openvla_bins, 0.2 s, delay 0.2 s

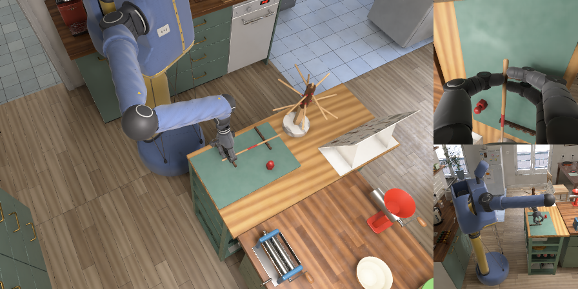R 57 66 1632, 13 72 69, -48 -56 68, 2, tips 0 -14 159, 15 11 160, -15 11 160. Base. Camera 2419, 3 -50 -86

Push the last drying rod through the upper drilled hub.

118 93 122 128 128 128 0 128 128 128 128 128 128 128 128 128 128 128 128
